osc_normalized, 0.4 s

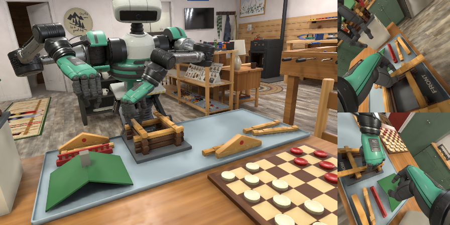R 574 -295 180, 0 0 -100, 82 57 0, 12, tips 15 28 125, 15 66 126, 6 43 74, -10 40 66, -22 39 59. L 553 -172 89, 1 -2 -100, -1 100 -2, 5, tips 15 -33 124, 15 -61 126, 7 -45 63, -10 -43 56, -22 -42 51. Base. Camera 1216 -326 340, -88 36 -32, 40 91 -6

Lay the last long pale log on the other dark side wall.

[0.000, 0.000, 0.000, 0.000, 0.000, 0.000, 0.74, 0.000, 0.000, 0.000, 0.000, 0.000, 0.000, 0.000, 0.000, 0.000, 0.000, 0.000, 0.000, 0.000, 0.000, 0.000, 0.001, -0.004, -0.027, -0.016, -0.010, -0.014, 1.00, 0.000, 0.000, 0.000, 0.000, 0.000, 0.000, 0.000, 0.000, 0.000, 0.000, 0.000, 0.000, 0.000, 0.000, 0.000, 0.000, 0.000, 0.000]
